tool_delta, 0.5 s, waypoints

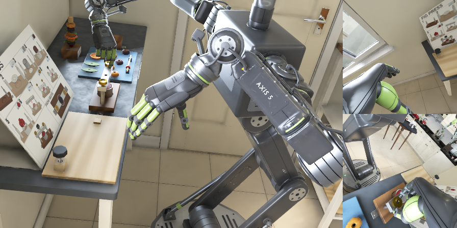R -154 685 1316, 1 100 3, 48 2 -88, 13, tips 13 28 124, 15 66 125, 7 45 62, -10 42 56, -22 42 51. L 35 481 660, 0 100 1, 97 0 26, 96, tips 15 12 123, 21 -106 124, 4 -106 125, -13 -107 122, -28 -104 102. Base. Camera 806, 7 56 83, 99 -13 0

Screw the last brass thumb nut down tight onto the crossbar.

R502500501498501610487t507512497i502487496m500500500r500500500l500500500 L501501499 B500500500
